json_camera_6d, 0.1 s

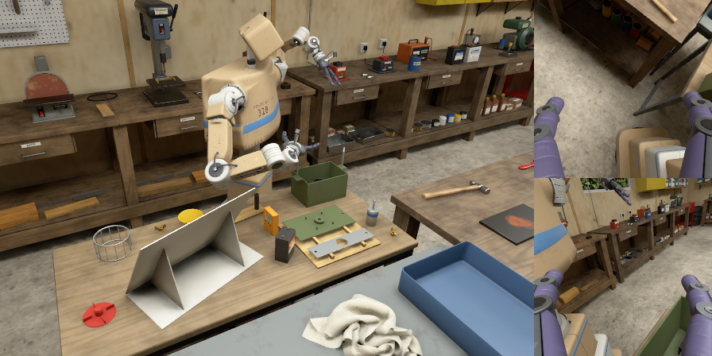R 140 -159 1653, 31 -40 86, 93 34 -17, 126, tips 0 -74 146, 0 74 147. L 353 -485 2053, 52 85 -1, -39 23 -89, 126, tips 0 75 146, 0 -74 147. Base. Camera 924, 1 -87 -49
{"right": {"position": [0.140, -0.159, 1.653], "rotation": [0.222, -0.851, -0.476, 0.925, 0.338, -0.172], "gripper": 0.126, "thumb": [0.000, -0.074, 0.146], "index": [0.000, 0.074, 0.147]}, "left": {"position": [0.353, -0.485, 2.053], "rotation": [0.760, -0.468, -0.451, -0.389, 0.228, -0.893], "gripper": 0.126, "thumb": [0.000, 0.075, 0.146], "index": [0.000, -0.074, 0.147]}, "base": [0.000, 0.000, 0.000]}

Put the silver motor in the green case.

{"right": {"position": [0.147, -0.157, 1.648], "rotation": [0.240, -0.863, -0.444, 0.909, 0.361, -0.211], "gripper": 0.113, "thumb": [0.000, -0.064, 0.146], "index": [0.000, 0.063, 0.147]}, "left": {"position": [0.353, -0.485, 2.053], "rotation": [0.759, -0.469, -0.451, -0.390, 0.228, -0.892], "gripper": 0.126, "thumb": [0.000, 0.075, 0.146], "index": [0.000, -0.074, 0.147]}, "base": [0.000, 0.000, 0.000]}
